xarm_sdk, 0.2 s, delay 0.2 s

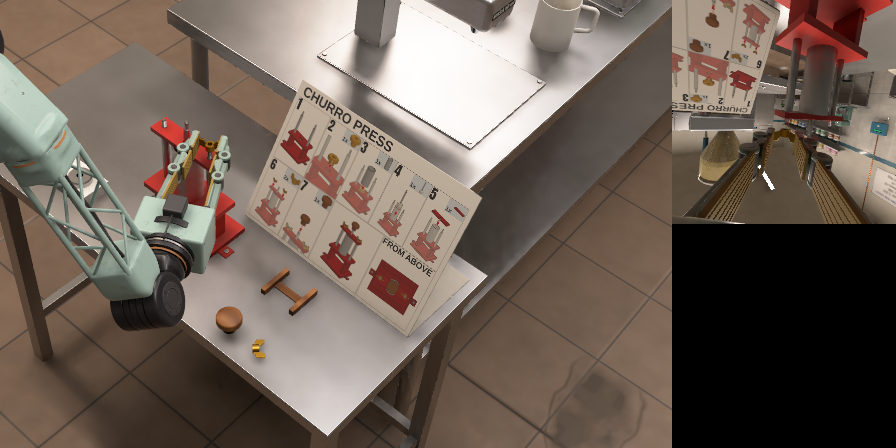R 657 -612 270, 87 49 0, -49 87 1, 36. Camera -234 -1518 1514, 55 38 -75, 64 -77 8
arm.set_servo_cartesian([656.6, -612.0, 270.1, 71.6, 89.6, 101.0])
arm.set_gripper_position(176)

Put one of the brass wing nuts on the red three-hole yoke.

arm.set_servo_cartesian([656.3, -611.3, 254.3, 58.2, 89.5, 87.4])
arm.set_gripper_position(129)
